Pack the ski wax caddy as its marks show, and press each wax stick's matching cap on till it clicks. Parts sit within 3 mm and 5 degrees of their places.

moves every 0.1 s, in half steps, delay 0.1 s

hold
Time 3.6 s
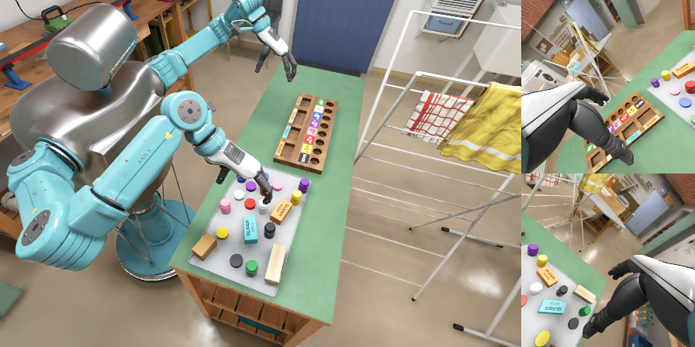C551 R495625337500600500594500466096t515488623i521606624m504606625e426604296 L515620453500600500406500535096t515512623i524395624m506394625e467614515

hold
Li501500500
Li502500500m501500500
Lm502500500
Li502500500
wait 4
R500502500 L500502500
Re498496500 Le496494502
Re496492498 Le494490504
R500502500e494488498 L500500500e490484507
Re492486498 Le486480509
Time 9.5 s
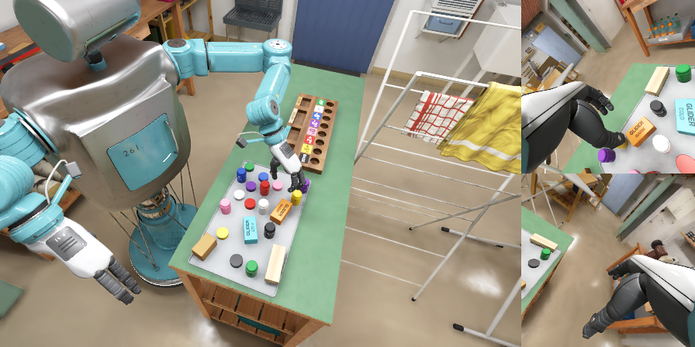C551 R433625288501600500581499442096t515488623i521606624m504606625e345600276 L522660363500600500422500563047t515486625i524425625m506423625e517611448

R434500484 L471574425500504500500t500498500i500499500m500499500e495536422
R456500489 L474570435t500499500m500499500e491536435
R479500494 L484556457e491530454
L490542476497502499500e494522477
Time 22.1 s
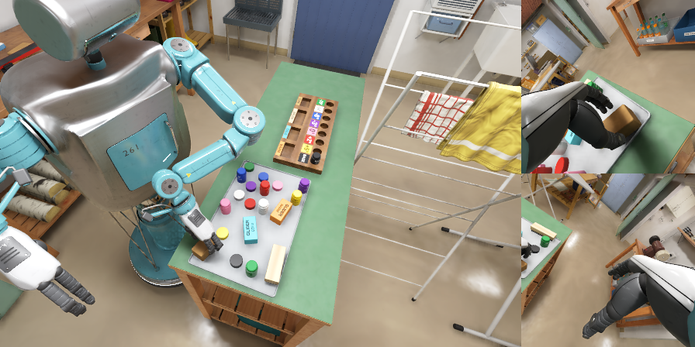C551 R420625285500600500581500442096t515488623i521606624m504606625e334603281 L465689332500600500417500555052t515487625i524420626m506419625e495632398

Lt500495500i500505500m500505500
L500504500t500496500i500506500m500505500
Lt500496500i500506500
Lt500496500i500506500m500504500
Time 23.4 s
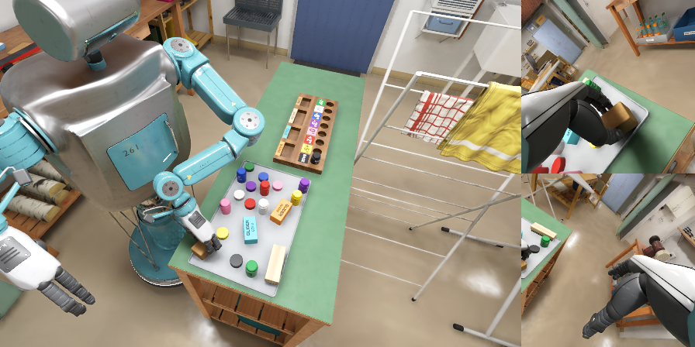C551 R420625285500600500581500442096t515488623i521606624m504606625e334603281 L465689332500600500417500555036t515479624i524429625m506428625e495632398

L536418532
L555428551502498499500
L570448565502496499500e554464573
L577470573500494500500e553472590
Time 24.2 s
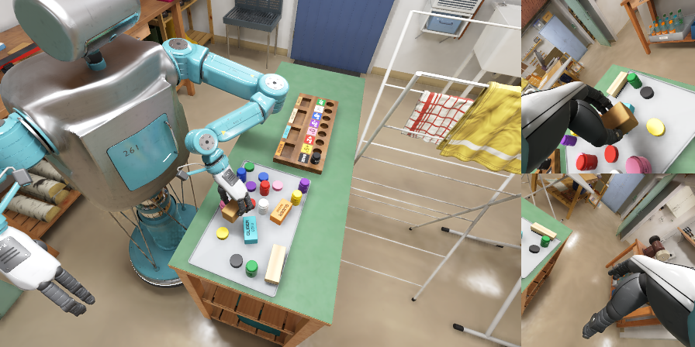C551 R420625285500600500581500442096t515488623i521606624m504606625e334603281 L489670355500600499415500552036t515479624i524429625m506428625e514620426

L581500580502496499500e510486619
L578500584500496500500e500484620
L575502587500494500500e491484619
L571500588500494500500
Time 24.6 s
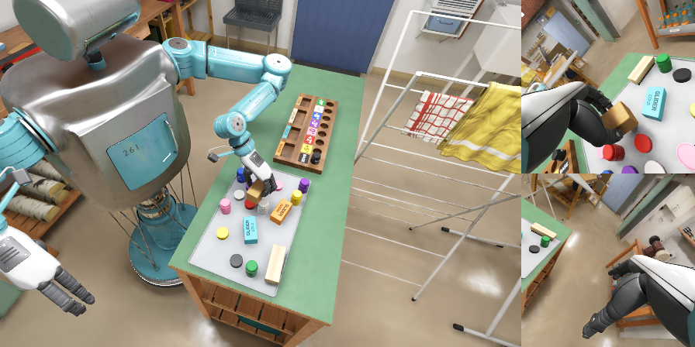C551 R420625285500600500581500442096t515488623i521606624m504606625e334603281 L507670372500600500413500550036t515479624i524429625m506428625e516617451

L568498591500496500500
L563500595500496500500
L560500598502496499500
L558500599502496499500
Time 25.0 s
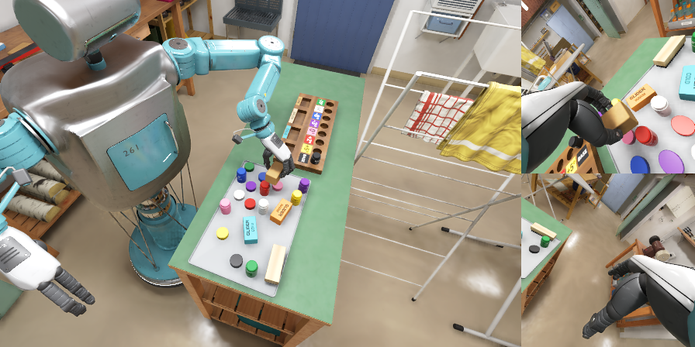C551 R420625285500600500581500442096t515488623i521606624m504606625e334603281 L523670394500600500411500546036t515479624i524429625m506428625e507613481

L555500602500496500500
L551500603499494498500
L547500604t504478494
L543500606500496500500
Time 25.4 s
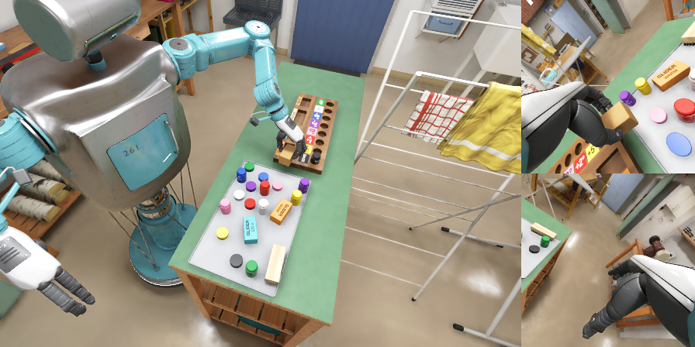C551 R420625285500600500581500442096t515488623i521606624m504606625e334603281 L533670413500600500410501544036t515479624i524429625m506428625e497610496

L542500606500496500500
L540500607500496500500
L536500608500496500500e438488542
L533500611e440494535
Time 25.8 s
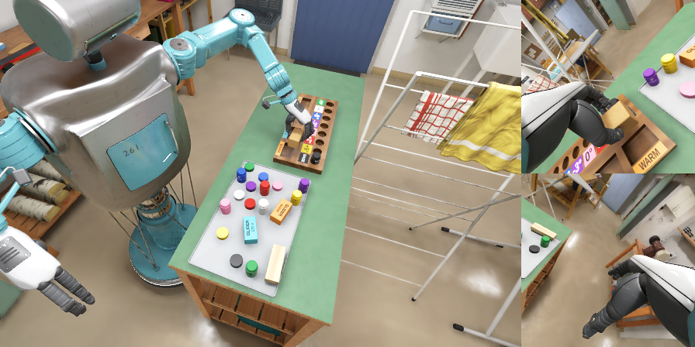C551 R420625285500600500581500442096t515488623i521606624m504606625e334603281 L543670438501600500409501541036t517479624i524428625m506428625e480606510

L530500610500496500500t501478495
L528500611
L528500611502496499500
L528500611
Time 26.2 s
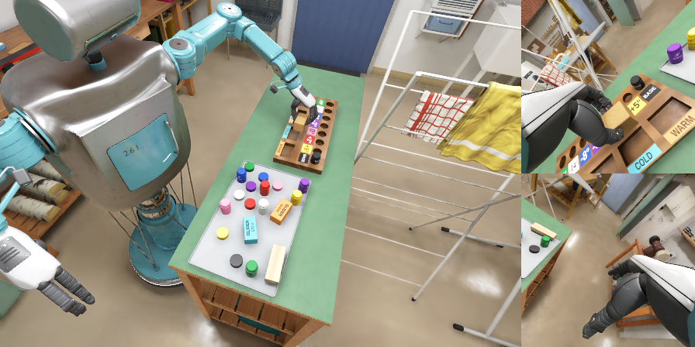C551 R420625285500600500581500442096t515488623i521606624m504606625e334603281 L549670462500600499408501539036t516479624i524428625m506428625e470603515

L526500611500496500500e474502511
L526500611
L527500613502496499500
L528502611
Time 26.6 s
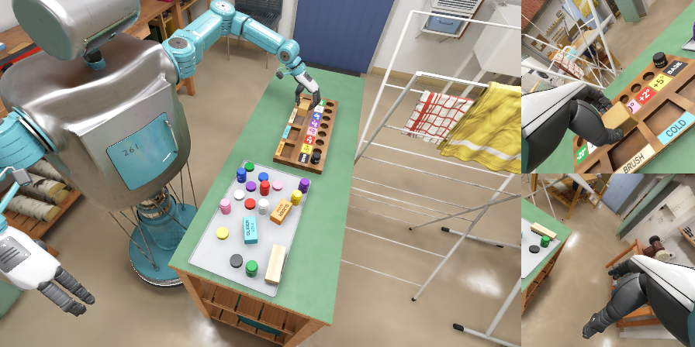C551 R420625285500600500581500442096t515488623i521606624m504606625e333602281 L554669482501600499407501537036t516479624i524429625m506428625e466604516

L528506609502498499500
L528514609500498500500
L525532601499496498500
L519554584500496500500
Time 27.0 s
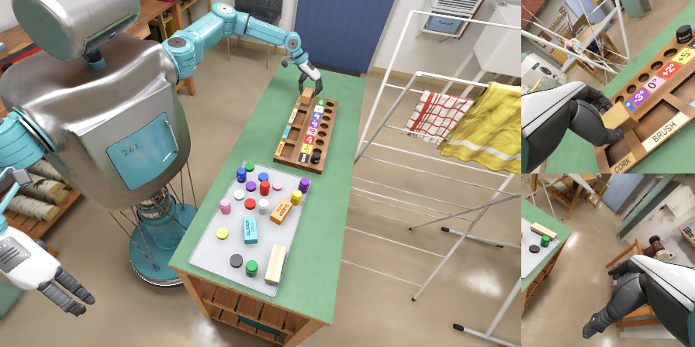C551 R420625285500600500581500442096t515488623i521606624m504606625e333602281 L560671506500600499406501535036t516479624i524429625m506428625e468606516

L513560559502496499500
L508550531502496499500
L504534511
hold
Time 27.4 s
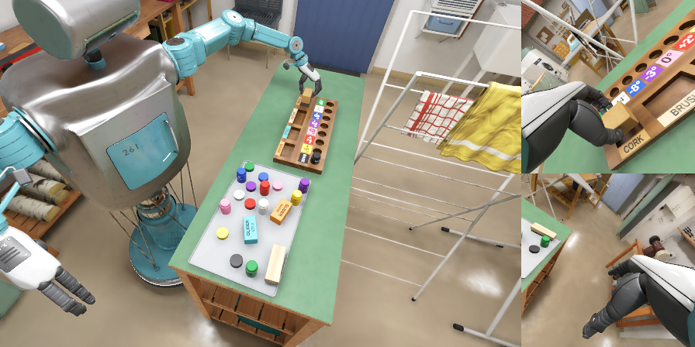C551 R420625285500600500581500442096t515488623i521606624m504606625e333602281 L563682518501600499405501532036t516479624i524429625m506428625e476611512

L500504500502500499500
hold
hold
hold
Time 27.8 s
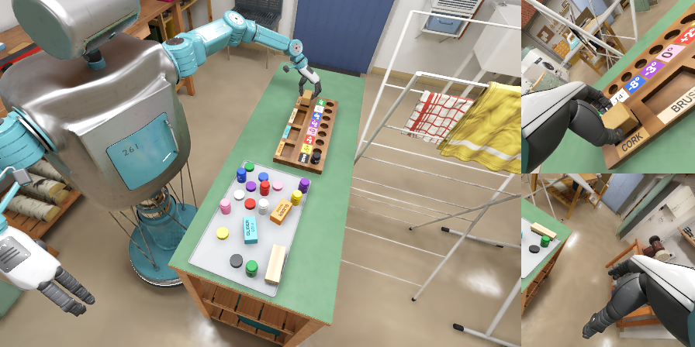C551 R420625285500600500581500442096t515488623i521606624m504606625e333602281 L563684519501600500405501532036t516479624i524429625m506428625e476611512

L498502501499498503500
L499506503
L499508503499500503500
L500510500
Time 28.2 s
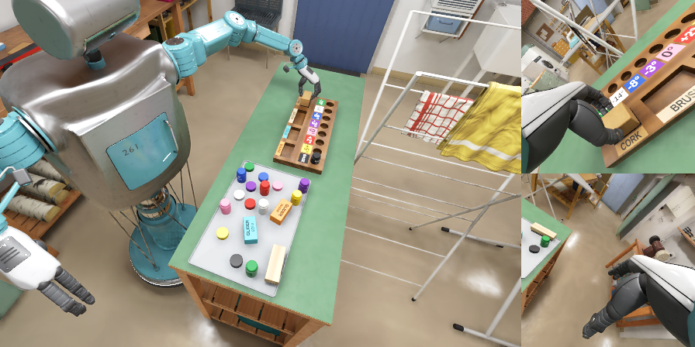C551 R420625285500600500581500442096t515488623i521606624m504606625e333602281 L563685519500600499405500531036t516479624i524429625m506428625e477611511

L500510500
L500510500
L500510500
L500510500
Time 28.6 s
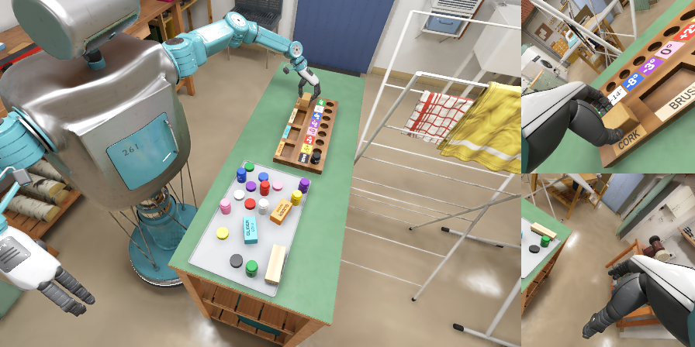C551 R420625285500600500581500442096t515488623i521606624m504606625e333602281 L563687519499600499405500531036t516479624i524429625m506428625e478612511

L500510500
L500510500
L500510500
L500510500e499506498
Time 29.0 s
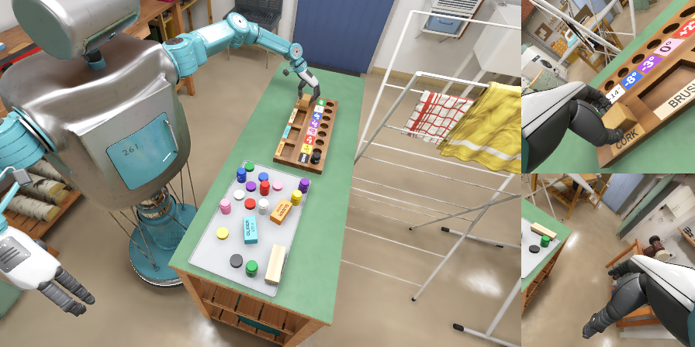C551 R420625285500600500581500442096t515488623i521606624m504606625e333602281 L563689519499600499405500531036t516479624i524429625m506428625e479612510

Le500506500
hold
hold
hold
Lt500489498i499506499m500505499
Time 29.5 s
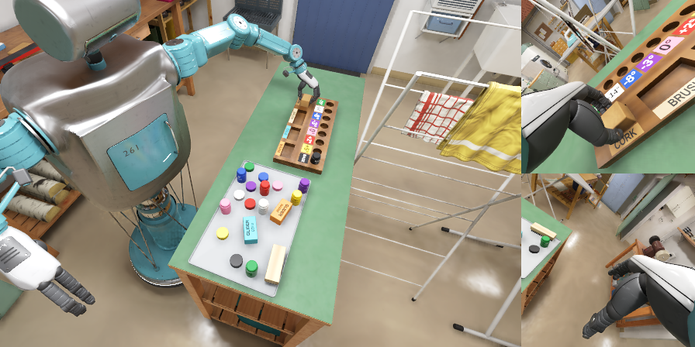C551 R420625285500600500581500442096t515488623i521606624m504606625e334603281 L563690519499600499405500531036t516479624i524429625m506428625e479613510

L500498500t499500500i500501500m500501500
Lt500501500i500499500m500499500
Lt500501500i500498500m500498500
Lt500501500i500498500m500497500
Lt500502500i500497500m500497500
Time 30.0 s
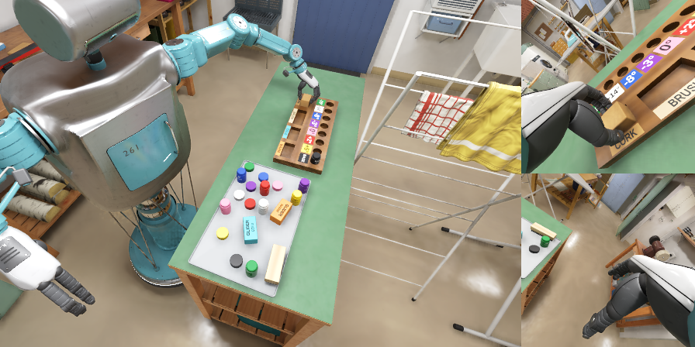C551 R420625285500600500581500442096t515488623i521606624m504606625e334603281 L563690519499600499405500531040t516482625i524427625m506427625e479613510

Lt500505500i500495500m500495500
Lt500504500
Lt499502500
hold
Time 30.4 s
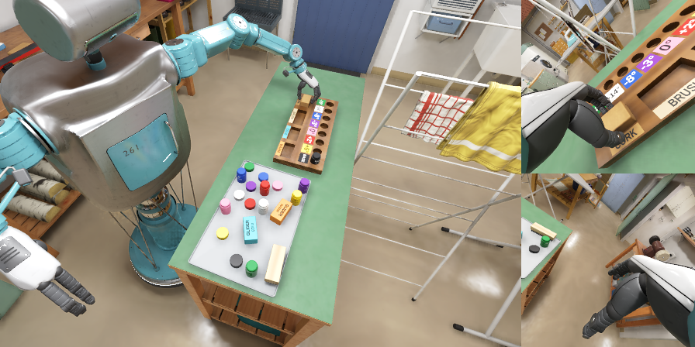C551 R420625285500600500581500442096t515488623i521606624m504606625e334603281 L563690519499600499405500531048t516485625i524422625m506422625e479613510

hold
L500498500t500502500i499497500m500498500
L499484498t500507500i499492500m500492500
L497468492t500513500i500487500m500487500
L489450472498504501500t500517500i500484500m500483500
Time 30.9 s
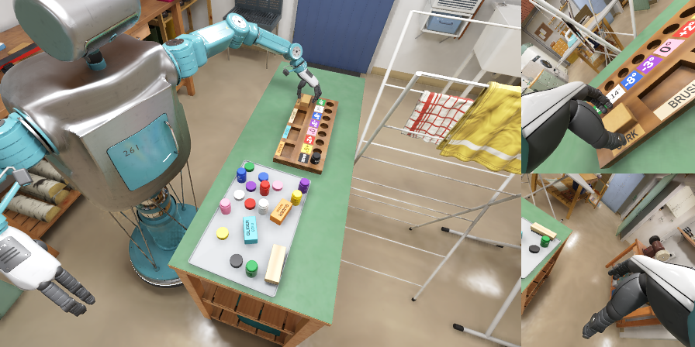C551 R420625285500600500581500442096t515488623i521606624m504606625e334603281 L563688519499600499405500531058t515490625i524416626m507416625e478612510

L481438449498508501500t500516499m500485500
L474444427500514500500i500491500
L468462410502520499500t500504500i500495500
L465480400500522500500
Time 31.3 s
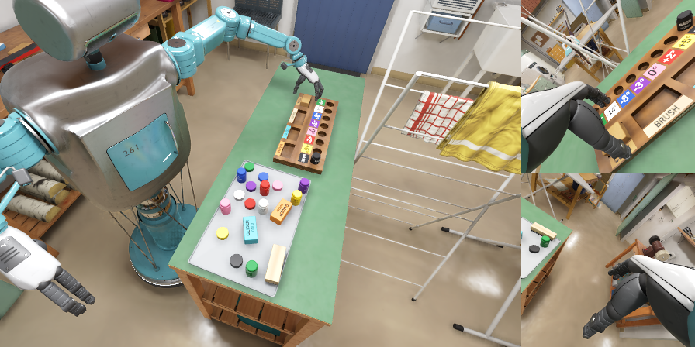C551 R420625285500600500581500442096t515488623i521606624m504606625e334603281 L558677507499600499408500538092t515507624i524401626m507400625e470608515

L462492397498520501500e475490508
L461498395498520501500e485494505
L460500393498520501500e492492503
L463500394498520501500e502492499
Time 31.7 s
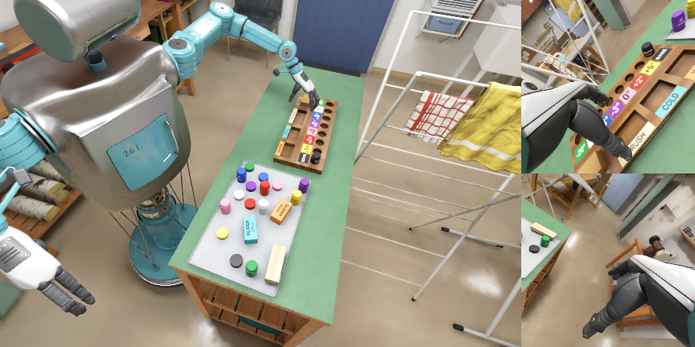C551 R420625285500600500581500442096t515488623i521606624m504606625e334603281 L549675482499600499415500553093t515507625i524399626m507399625e465605517

L461500395500520500500e508494497
L461500395500520500500
L463500394498518501500
L463502394498518501500
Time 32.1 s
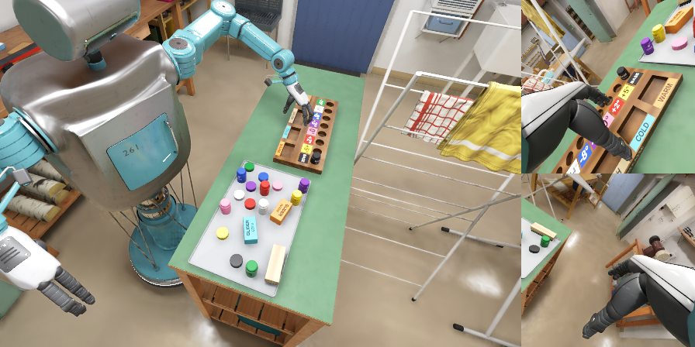C551 R420625285500600500581500442096t515488623i521606624m504606625e334603281 L542675463500600500423500563093t515507625i524399626m507399625e466604516

L461500395500518500500
L462500397500518500500
L462500397498518501500
L461500395498518501500
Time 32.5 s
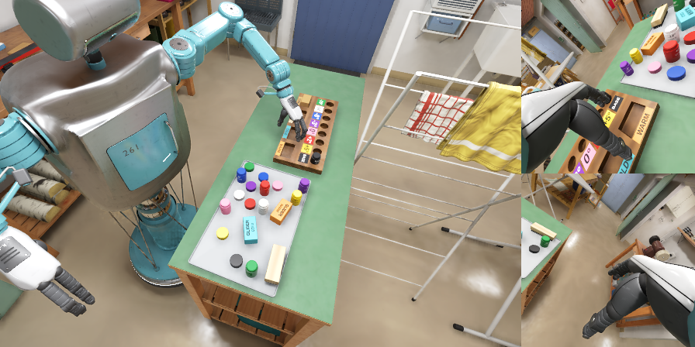C551 R420625285500600500581500442096t515488623i521606624m504606625e334603281 L533675438499600499433500574093t515507625i524399626m507399625e476605512

L463500394500518500500
L463500394500520500500
L462500397500520500500
L462500397500520500500
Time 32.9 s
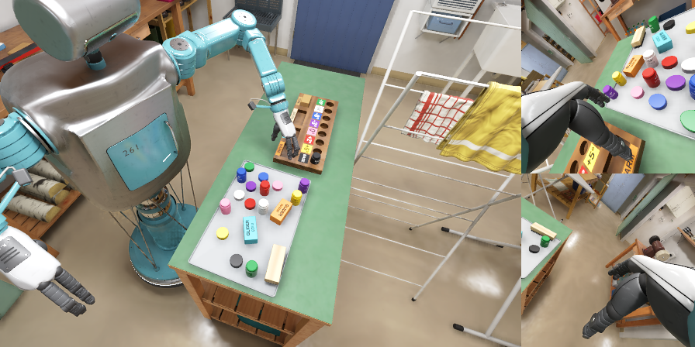C551 R420625285500600500581500442096t515488623i521606624m504606625e334603281 L526675419499600500442500582093t515507625i524399626m507399625e486607506

L462500397500520500500
L461500395500522500500e567516427
L461500395500522500500e564512420
L464498396499522498500e558512413
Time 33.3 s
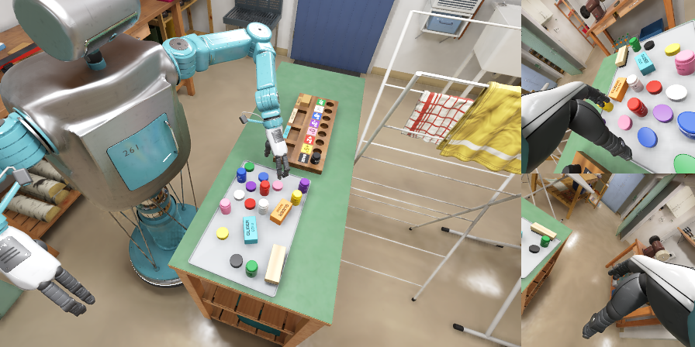C551 R420625285500600500581500442096t515488623i521606624m504606625e334603281 L518675397499600500455500589093t515507625i524399626m507399625e500612492

L463500396498522501500e549518408
L463500396498520501500e543514401
L461502395500518500500e537512397
L461502395499516498500e530512393
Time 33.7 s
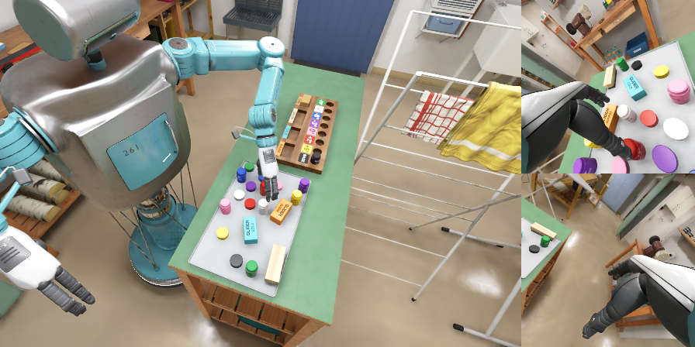C551 R420625285500600500581500442096t515488623i521606624m504606625e334603281 L510675375499600500469500595093t515507625i524399626m507399625e511615472

L462502397499516498500e520514396
L463508403498516501500e512512401
L467514414498518501500
L478518440500516500500
